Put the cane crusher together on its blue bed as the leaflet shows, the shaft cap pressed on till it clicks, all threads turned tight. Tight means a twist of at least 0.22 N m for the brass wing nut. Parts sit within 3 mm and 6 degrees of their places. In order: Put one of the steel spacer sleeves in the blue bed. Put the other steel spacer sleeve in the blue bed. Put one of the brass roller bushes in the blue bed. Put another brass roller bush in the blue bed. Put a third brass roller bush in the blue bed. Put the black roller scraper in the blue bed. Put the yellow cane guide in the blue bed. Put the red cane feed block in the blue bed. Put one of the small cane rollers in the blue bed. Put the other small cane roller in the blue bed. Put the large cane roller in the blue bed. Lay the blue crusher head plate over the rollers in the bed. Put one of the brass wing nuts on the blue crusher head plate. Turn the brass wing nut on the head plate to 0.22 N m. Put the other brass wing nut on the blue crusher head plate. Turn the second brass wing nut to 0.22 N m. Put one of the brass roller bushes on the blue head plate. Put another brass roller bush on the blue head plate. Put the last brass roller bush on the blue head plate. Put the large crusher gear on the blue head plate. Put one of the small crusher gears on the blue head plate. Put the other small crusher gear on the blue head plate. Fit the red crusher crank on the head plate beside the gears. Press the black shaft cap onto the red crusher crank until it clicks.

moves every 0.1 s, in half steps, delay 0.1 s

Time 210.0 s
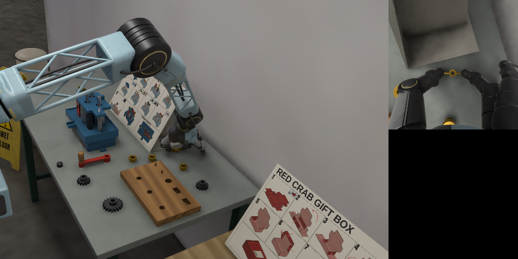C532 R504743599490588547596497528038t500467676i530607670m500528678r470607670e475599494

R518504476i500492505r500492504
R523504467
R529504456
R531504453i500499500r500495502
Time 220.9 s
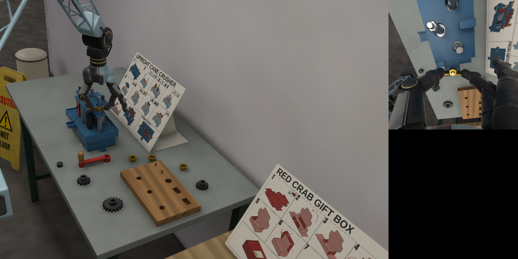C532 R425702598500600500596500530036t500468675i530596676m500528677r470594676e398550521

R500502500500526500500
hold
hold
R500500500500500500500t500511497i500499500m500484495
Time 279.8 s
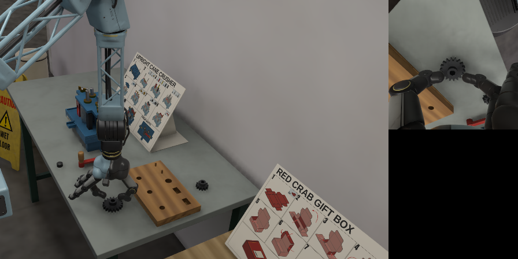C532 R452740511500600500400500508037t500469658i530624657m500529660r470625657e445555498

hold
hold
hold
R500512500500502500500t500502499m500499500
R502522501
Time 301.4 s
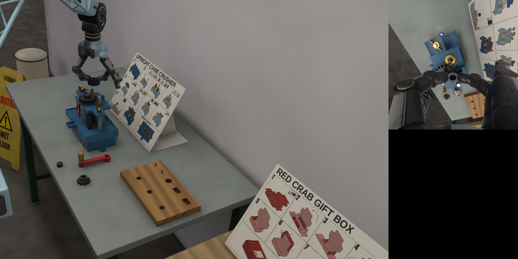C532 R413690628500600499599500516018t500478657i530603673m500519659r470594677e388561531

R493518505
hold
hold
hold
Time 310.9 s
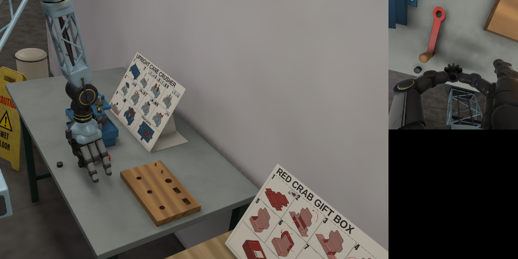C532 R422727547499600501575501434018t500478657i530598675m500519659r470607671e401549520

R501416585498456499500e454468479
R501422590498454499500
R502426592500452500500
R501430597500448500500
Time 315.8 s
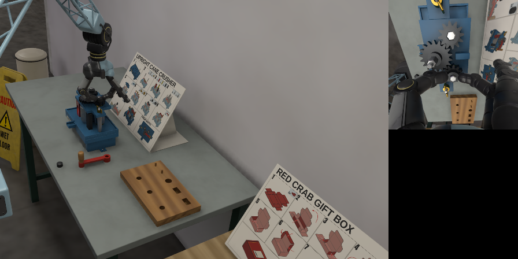C532 R422703613500600500589500546020t500477658i530598675m500520660r470606671e397558528

R500498500t500499500m500501500r500498501
Rt500495500m500504500r500499501
R498494499t500491502i500512493m500509500r500507495
R499486497t500492500i500516490r500516488
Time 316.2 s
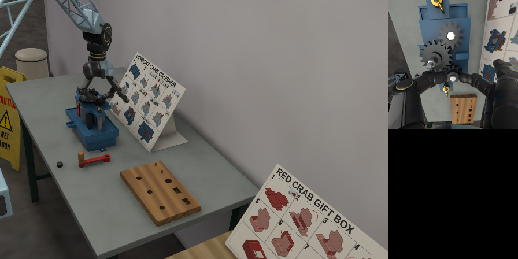C532 R422702613500600500589500546023t500475657i530598675m500522660r470603673e397558528

R501474498t500496500i500516490m500505500r500512491
R501462498i500514490m500501500
R500460500i500512491
R500472500r500513489
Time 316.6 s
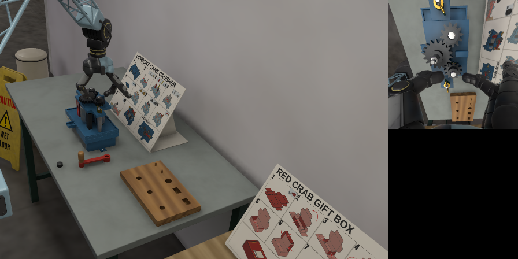C532 R422698612500600500589500546037t500469658i530616665m500529660r470613667e396556526

Ri500505496
R500500500499500502500
Ri500502498r500505496
Rr500504496
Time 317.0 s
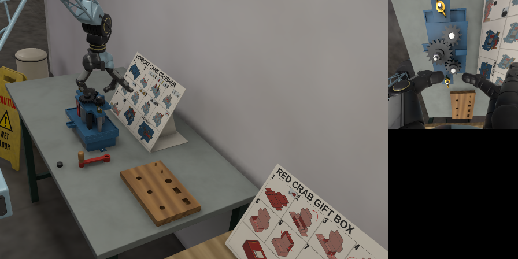C532 R422694612500600500589500546037t500469658i530623658m500529660r470622660e396554525

Rt500500501m500500501r500503497
Rt500493508i500496504m500506507r500498502
Rt500475518i500485511m500526517r500486511
Rt500453519i500476516m500548518r500475517
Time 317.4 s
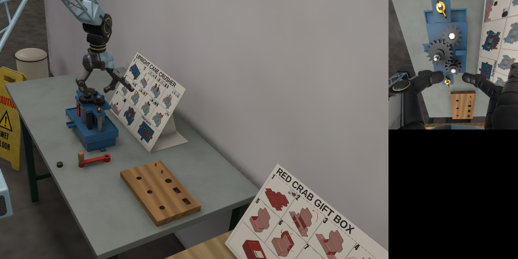C532 R422694613500600500589501546039t500468659i530624658m500530662r470625657e396554525

Rt500450512i500475516m500553511r500475516
Ri500479511r500479511
Rm500516498r500487506
Rt500490497m500505498
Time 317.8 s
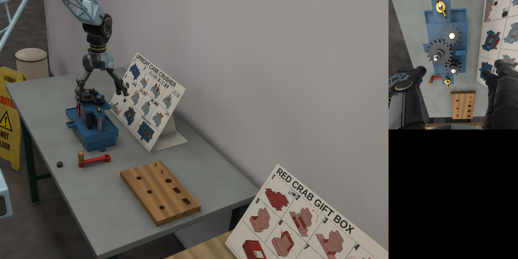C532 R422694612500600500589501546146t500417679i530598675m500586679r470598675e396554525

Rm500502499
R501498498t500498499i500497501m500499500r500497501
R501484498t500504499i500494500m500495500r500494500
R501468498t500508500i500491500m500491500r500491500
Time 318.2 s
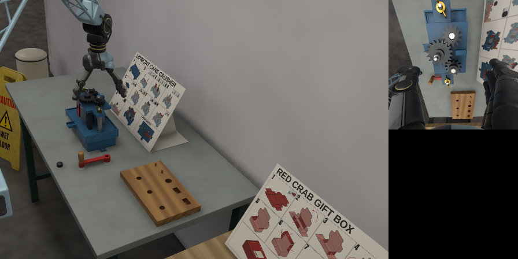C532 R422694612500600500589501546152t500409676i530591678m500590678r470591678e396554525

R501450498501498498500t500510500i500490500m500490500r500490500
R500440496501496498500t500510500i500490500m500490500r500490500
R500438488500490500500t500509500i500490500m500490500r500490500
R500444479500482500500i500489500m500489500r500489500
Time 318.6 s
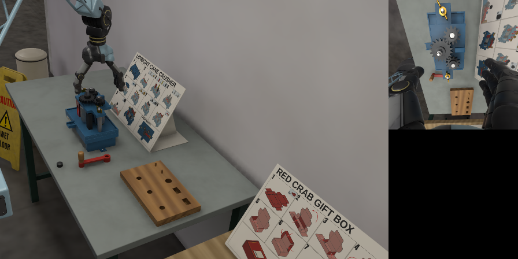C532 R422686612500600500588500547136t500419677i530578679m500578678r470579678e395549521

R502464467500468500500t500505500i500489500m500489500r500489500
R502484455500456500500t500506499i500489500m500489500r500489500
R502500451498450499500t500507499i500489500m500489500r500489500
R503508449498450499500t500508500i500489500m500489500r500489500
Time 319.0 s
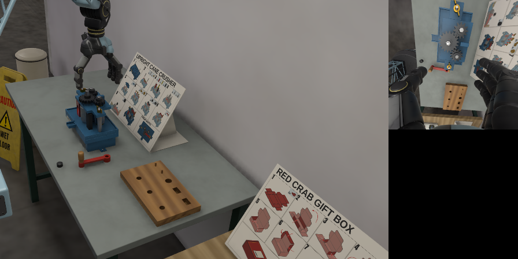C532 R422678606500600501576499565116t500426677i530565678m500565678r470566678e397542514

R500512450500450500500t500508500i500489500m500489500r500489500
R501516448500450500500t500509500i500489500m500489500r500488500
R503520449500450500500t500510500i500489500m500488500r500488500
R500522450500450500500t500510500i500488500m500488500r500488500
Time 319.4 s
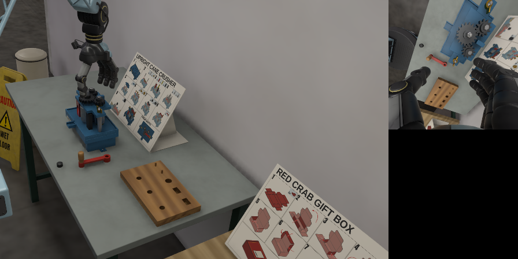C532 R423680596501600501548499588094t500435676i530552678m500552678r470552678e401537507

R502526451500450500500t500511500i500488500m500488500r500488500
R503530449500450500500t500510500i500488500m500488500r500488500
R503536449500450500500t500510500i500489500m500494500r500494500
R501542448500450500500t500510500i500494500m500494500r500495500
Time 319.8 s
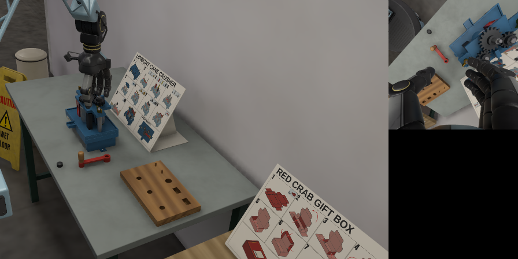C532 R423685585501600502514498599069t500446676i530539678m500538678r470538678e406535503

R502550451500452500500t500511500i500496500m500496500r500496500
R503558454500454500500t500512500
R503566458500456500500t500508500m500499500r500499500
R502570460500460500500t500506498i500496499m500496499r500495499
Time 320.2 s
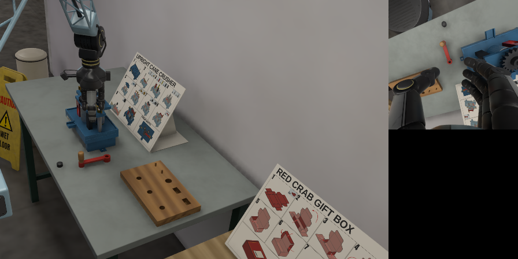C532 R424695575500600502479498598052t500458676i530532678m500533678r470533678e413536501

R501574466502468501500t500502500i500500499m500499500r500499500
R500578475502476501500t500504500
R502580485500486500500t500506499i500499499m500498499r500498499
R502580492500492500500t500512497i500495499m500495498r500495498
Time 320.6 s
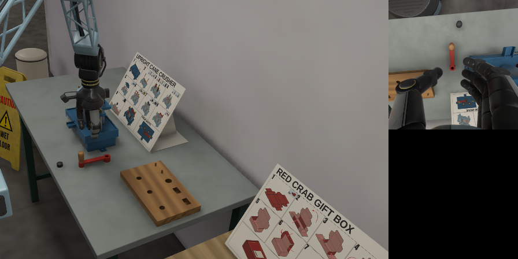C532 R424711568499600503456497590045t500463676i530531678m500531678r470531678e419543505

R499576497t500502500i500501501m500501500r500501500
R501570498i500502501
R500560500502500501500
R501552498
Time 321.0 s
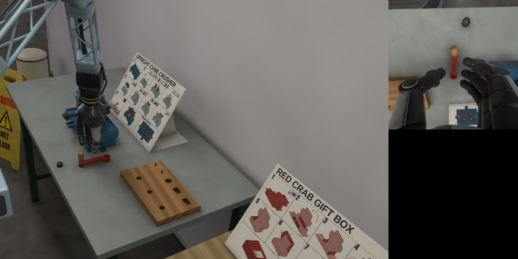C532 R424727567499600502453497588038t500469675i530530678m500530678r470530678e422554514

R502540496
R500530500503500499500t500499500
R499514502
hold
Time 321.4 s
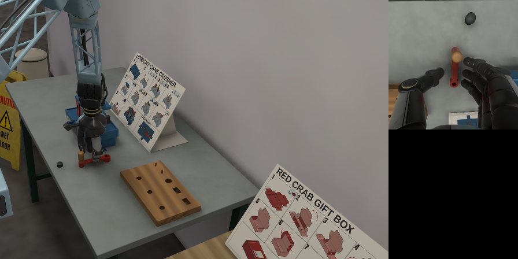C532 R424736567498600503452496588041t500467676i530531678m500531678r470531678e423560519

hold
hold
hold
R504514497
R506526497500498500500
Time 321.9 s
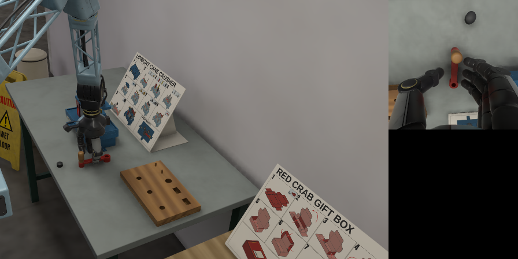C532 R424736567498600504452496588042t500466676i530531678m500531678r470531678e423560519

R504534497
R503530499500498500500
R499520497
hold
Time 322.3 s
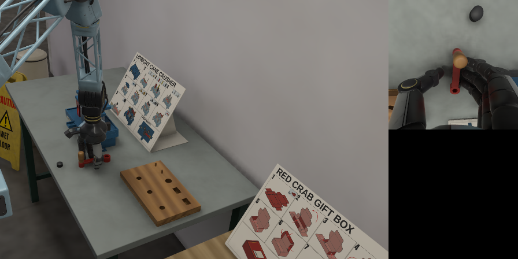C532 R425743567498600503451496587042t500466676i530531678m500531678r470531678e424565522

hold
R499500502t500501500i500499500m500498500r500499500
R501500503500498500500t500505500i500495500m500495500r500495500
Rt500508500i500492500m500491500r500492500
Rt500511500i500489500m500489500r500489500
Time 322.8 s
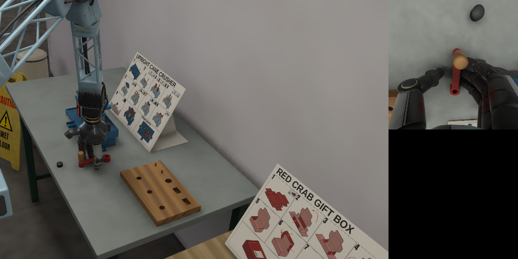C532 R425743567498600503451496587039t500467676i530530678m500530678r470530678e424566522

Rt500511500i500488500m500488500r500488500
Rt500511500i500489500m500493500r500489500
Rt500505498i500498499m500497499r500498499
Rt500512495i500495497m500494497r500495497
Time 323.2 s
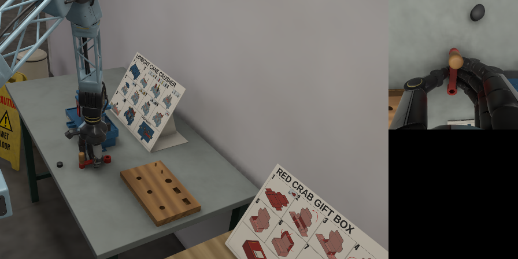C532 R425743567498600503451496587016t500479676i530518678m500518678r470518678e424566522

Rt500519491i500491496m500489496r500491496
Rt500520491i500489496m500489496r500489496
Ri500489496m500489496
Rm500489496
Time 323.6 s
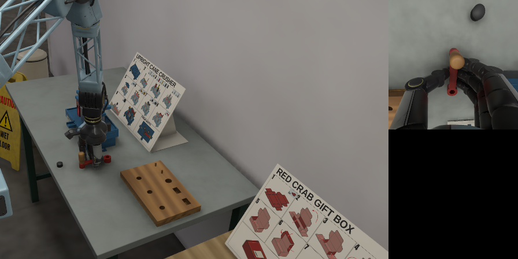C532 R425743567498600503451496587013t500481674i530517677m500517677r470517677e424566522

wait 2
R500484500
R500466500
R500436500500498500500
R499412502500496500500
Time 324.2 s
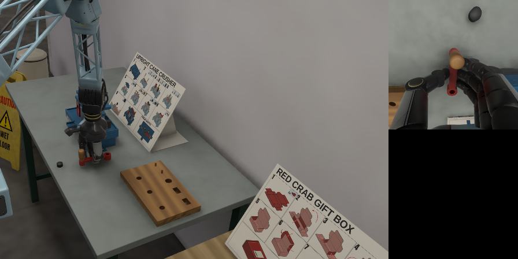C532 R425739567498600504450496587012t500481674i530517677m500517677r470517677e424563521

R499394506500492500500
R499386511499486502500
R498386517499478502500
R496386523499472502500
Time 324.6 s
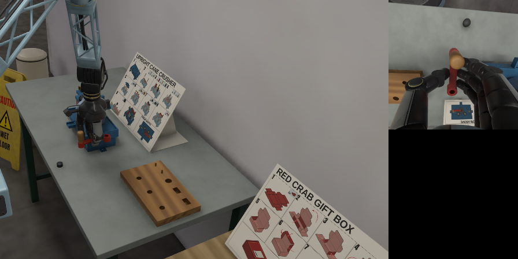C532 R425717569498600504444496583012t500481674i530517677m500517677r470517677e424550509

R494388531499462502500
R492392539497452501500
R492402548500442500500
R490416556500434500500
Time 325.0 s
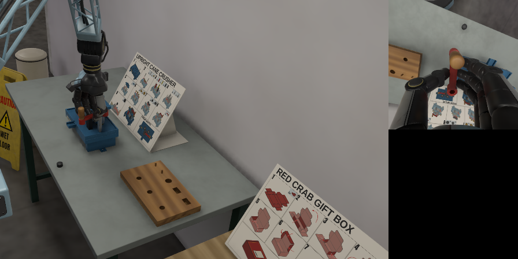C532 R423695576497600503422496563012t500481674i530517677m500517677r470517677e425540497

R489434558499430502500
R490452559497430501500
R489468560499430502500
R488478559500428500500
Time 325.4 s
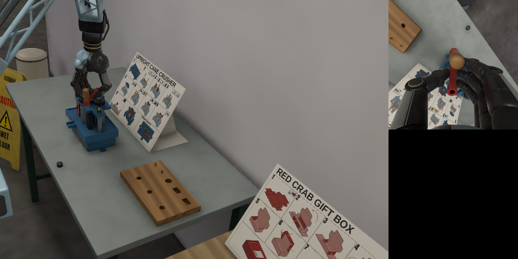C532 R421682587496600501402496519012t500481674i530517677m500517677r470517677e430541495

R489490558500428500500
R487500557500432500500
R488510551500438500500
R489518544502446501500
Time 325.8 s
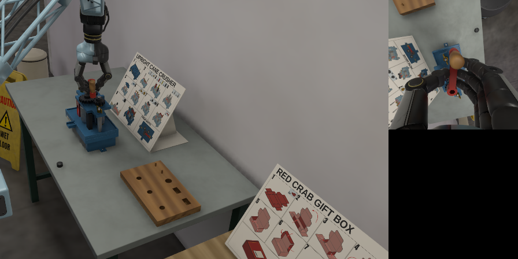C532 R419680599496600498405495469012t500481674i530517677m500517677r470517677e435550501

R494522531502460501500
R496524520503476499500
R498514508501488498500
R499504502
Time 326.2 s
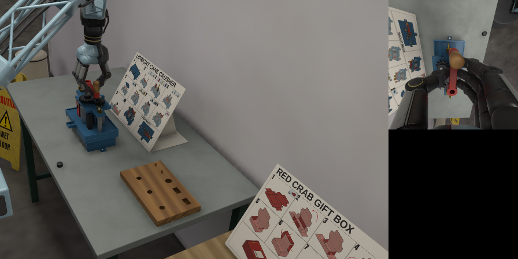C532 R417685605496600498416496446012t500481674i530517677m500517677r470517677e438558507

hold
R501500498
hold
hold
hold
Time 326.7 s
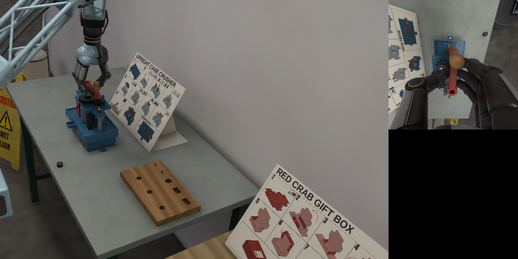C532 R417685605497600498416496445012t500481674i530517677m500517677r470517677e438558508

R499500497500502500500
R497504496
R499508497
R500510500
R500512500
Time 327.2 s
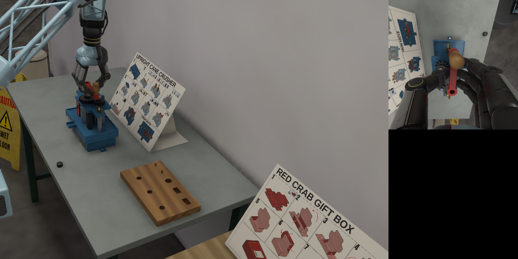C532 R417686605497600498416496446012t500481674i530517677m500517677r470517677e438558508

R498510499
R498510499
R500510500
R501512498
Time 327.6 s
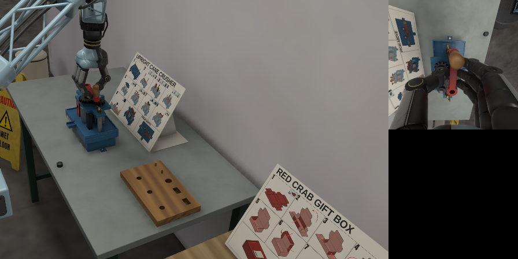C532 R417689605497600498416496446012t500481674i530517677m500517677r470517677e438560508

R501510498
R501510498
R500512500
R500514500
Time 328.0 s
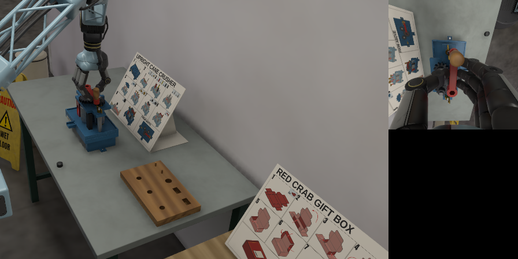C532 R417691605496600498416496446012t500481674i530517677m500517677r470517677e438561509

R500514500
R500514500
R501510498
hold
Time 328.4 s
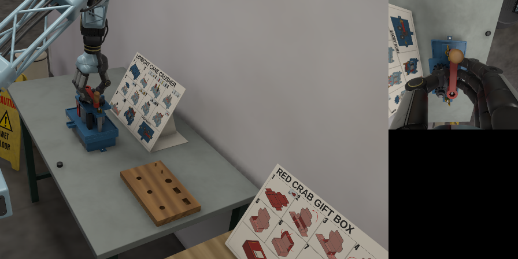C532 R417694605496600498416496446012t500481674i530517677m500517677r470517677e438562510

R500498500
R500498500
hold
hold
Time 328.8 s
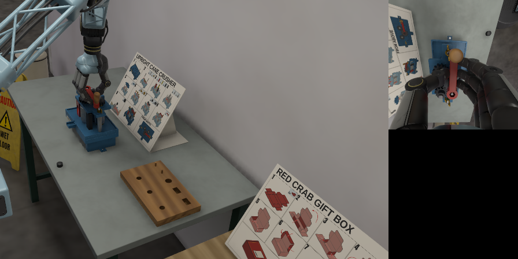C532 R417694605496600498416496446012t500481674i530517677m500517677r470516677e438562510

hold
hold
R497500501
R496500503
R498500504
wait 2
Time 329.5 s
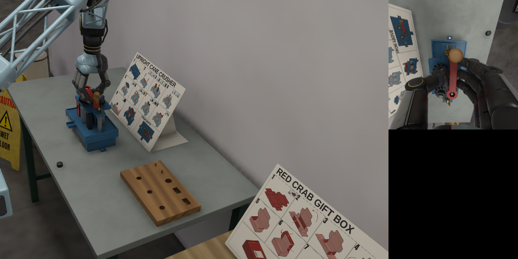C532 R417694605497600498416496446012t500481674i530517677m500517677r470516677e438562511

hold
Rt500509497i500494498m500494498r500495499
R499498502t500501500i500499500m500499500r500499500
Rt500499500i500501500m500501500r500501500
R497500501
Rt500500499i500501500m500501500r500501500
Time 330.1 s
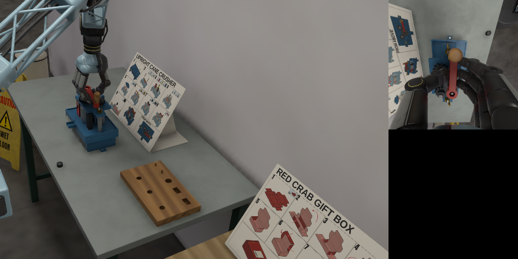C532 R417693605497600498416496446016t500479675i530518678m500518678r470518678e438562511

R500498500t500499500i500501500m500501500r500501500
Rt500495500i500505500m500505500r500505500
R500492500t500491500i500508500m500508500r500509500
R500474500t500491500m500508500
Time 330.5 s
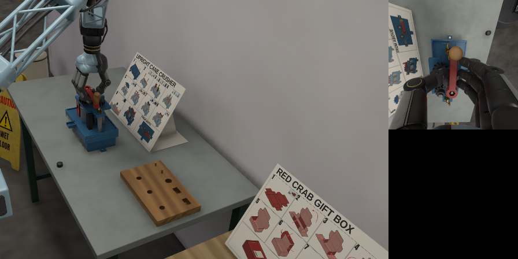C532 R416693606497600498416496446021t500477675i530521678m500521678r470520677e438562511

R500456500t500495500i500505500
R501464498t500498500
Rt500499501r500502501
R500500500
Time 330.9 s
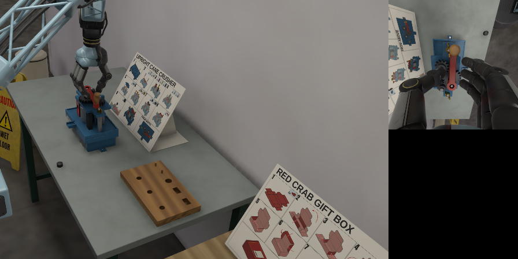C532 R417687605497600498416496446034t500470675i530527678m500527678r470527678e437559509

hold
R498500499502500501500
R501510498511500509500
R503522495520500513500
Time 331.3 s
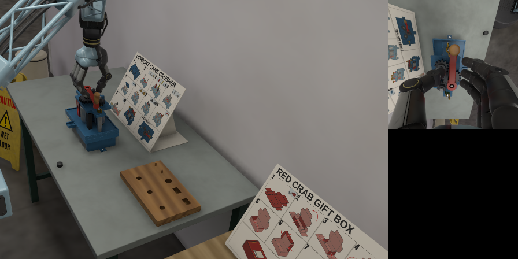C532 R416687606496600499416496446035t500470676i530527678m500528678r470528678e437559508

R508530490522500514500
R504528493517500511500
R499520497511500506500
hold
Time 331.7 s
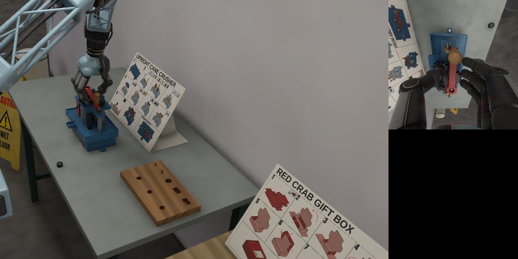C532 R417693605487599511416496446035t500470676i530527678m500528678r470528678e445560503

R499502497
hold
R503502499499500502500t500502500i500499500m500499500r500497499
Rt500505500i500495500m500496500r500494499
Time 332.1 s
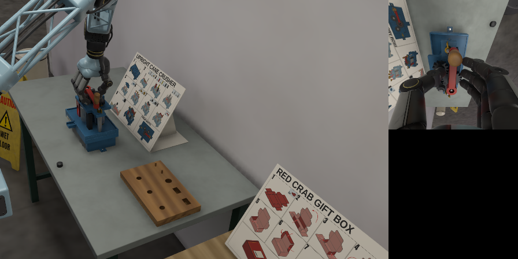C532 R417693605487598513416496446034t500470676i530527678m500528678r470528678e445560502

R503504499t500508500i500492500m500492500r500491500
Rt500510500i500489500m500489500r500489500
Rt500511500i500489500m500489500r500490500
Rt500506498i500498499m500498499r500498499
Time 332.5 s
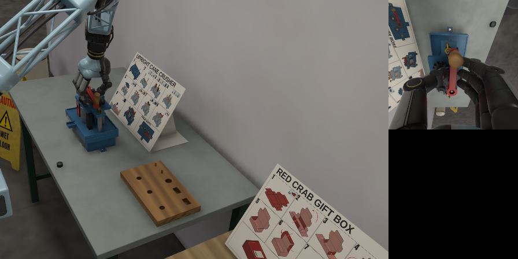C532 R417694605487598513416496446018t500478676i530519678m500519678r470519678e446560502

Rt500513495i500495498m500495498r500495498
Rt500521490i500490496m500491496r500490496
Rt500522489i500488495m500489495r500488495
R501500498t500522490i500487495m500488495r500486495
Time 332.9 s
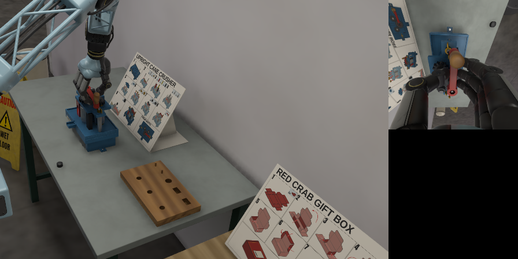C532 R417694605487598512416496446013t500482675i530518678m500518677r470517678e446561502

Rm500488496
Rr500487495
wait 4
R501498498
hold
hold
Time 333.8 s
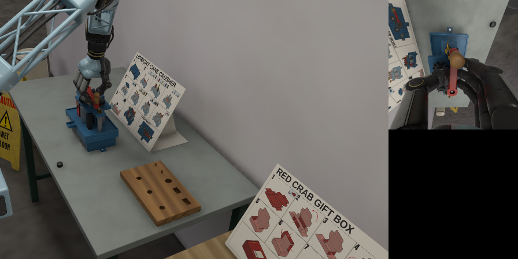C532 R417694605487598513416496446012t500482675i530517677m500517677r470517678e446561502

R500494500491500495500
R499488502482500490500
R496486503480500487500
R496486503480500487500
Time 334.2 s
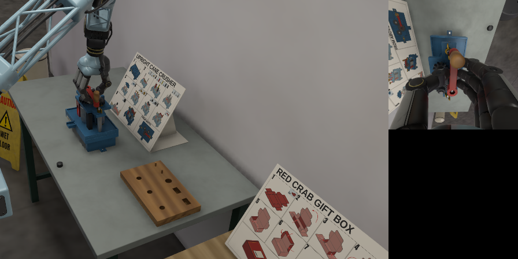C532 R417692605491599505416495446012t500482675i530517677m500517677r470517678e443561505

R498488504483500489500
R498492504487500491500
hold
hold
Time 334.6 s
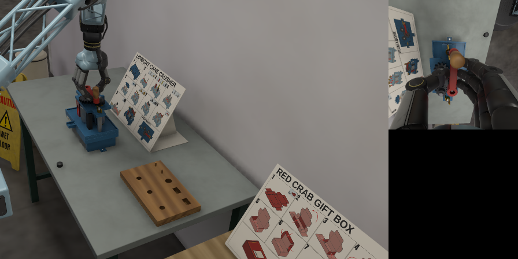C532 R417690605498600495416496446012t500482675i530517677m500517677r470517678e437561511

hold
R500500500499500502500
R499500502494500506500
R499500502494500506500
R502504501
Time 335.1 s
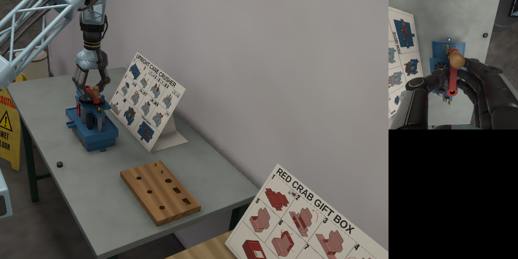C532 R417691605497600493416493446012t500482675i530517677m500517677r470517678e437563512

R498504499
R498506499
R500506500
hold
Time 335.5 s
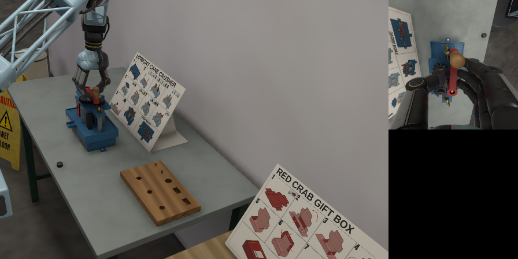C532 R417692605495600492416492447012t500482675i530517677m500517677r470517678e437564512

hold
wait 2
R500500500
R500502500
R500504500
